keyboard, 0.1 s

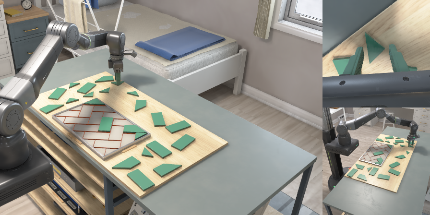R -195 933 1787, 0 100 0, 22 0 -98, 45. Base. Camera 970, 2 52 85, 100 -3 0

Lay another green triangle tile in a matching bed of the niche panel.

> f1
